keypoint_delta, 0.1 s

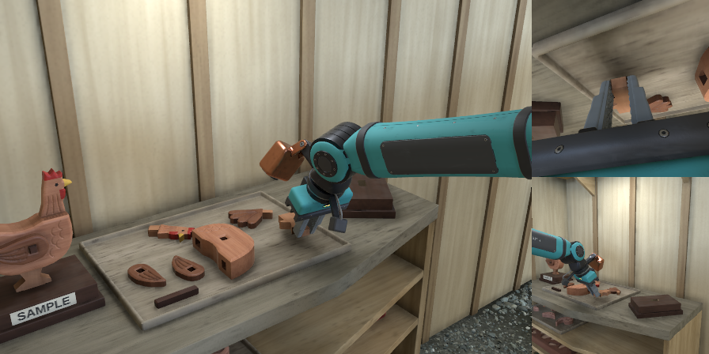R 71 518 986, -23 87 44, -88 1 -47, 19. Camera 565, 0 38 92, 100 1 0

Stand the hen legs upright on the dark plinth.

R501496503483501489516500507
